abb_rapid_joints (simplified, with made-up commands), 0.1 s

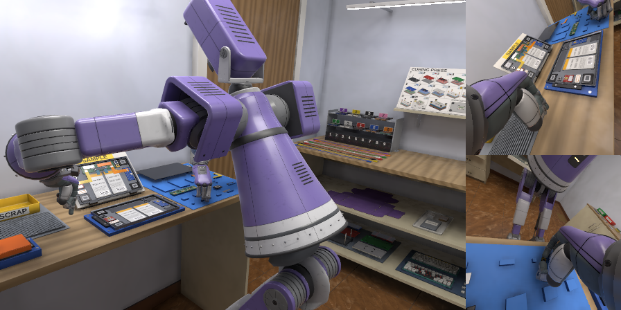R joints 97 46 -97 102 110 -74 -98, 357 -132 801, 0 0 -100, -83 56 0, 2, tips 18 33 107, 18 58 109, 6 43 75, -10 40 66. L joints 50 89 -42 109 106 -39 -38, 426 349 876, 0 -1 -100, -71 71 -1, 0, tips 21 -44 80, 17 -47 124, 7 -43 74, -10 -40 66. Torso joints 415. Base. Camera -536 728 1316, 64 -72 -25, -74 -67 5
T_ROB_R: MoveAbsJ [97.2,46.1,-96.7,101.8,109.6,-74.0,-97.7], v10, fine, tool0;
T_ROB_R: g_MoveTo 2.4;
T_ROB_R: Set_thumb [17.6,33.5,107.1];
T_ROB_R: Set_index [18.5,58.3,108.9];
T_ROB_R: Set_middle [6.2,43.4,74.7];
T_ROB_R: Set_ring [-9.9,40.3,66.1];
T_ROB_L: MoveAbsJ [49.7,89.3,-41.8,109.2,106.1,-39.3,-37.9], v10, fine, tool0;
T_ROB_L: g_MoveTo 0.0;
T_ROB_L: Set_thumb [20.9,-44.0,80.3];
T_ROB_L: Set_index [17.4,-46.7,124.2];
T_ROB_L: Set_middle [6.6,-43.3,73.9];
T_ROB_L: Set_ring [-9.7,-39.9,66.1];
Set_torso [414.6];
Set_base [0.0,0.0,0.0];

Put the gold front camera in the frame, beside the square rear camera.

T_ROB_R: MoveAbsJ [97.2,46.1,-96.7,101.7,109.6,-74.0,-97.8], v10, fine, tool0;
T_ROB_R: g_MoveTo 1.7;
T_ROB_R: Set_thumb [17.6,33.5,105.6];
T_ROB_R: Set_index [18.5,56.4,107.3];
T_ROB_R: Set_middle [6.2,43.4,72.7];
T_ROB_R: Set_ring [-9.9,40.2,65.5];
T_ROB_L: Set_thumb [21.8,-44.3,80.4];
T_ROB_L: Set_index [16.9,-47.9,124.9];
T_ROB_L: Set_middle [6.6,-43.3,73.8];
T_ROB_L: Set_ring [-9.4,-40.6,66.3];
Set_base [0.0,-0.1,0.0];
